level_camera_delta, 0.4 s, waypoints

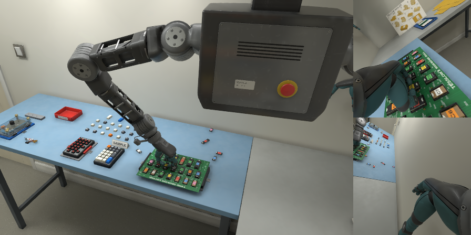R 693 496 941, 1 100 1, -60 0 80, 96, tips 15 -12 123, 21 106 124, 4 106 125, -13 107 122. L -36 781 862, 0 100 0, -95 0 30, 5, tips 18 -32 106, 18 -60 107, 7 -44 66, -10 -41 59. Base. Camera 803, 1 52 85, 100 -1 0

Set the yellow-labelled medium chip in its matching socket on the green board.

R500500500 L500497500500500500505t500504500i499496500m500500500r500500500
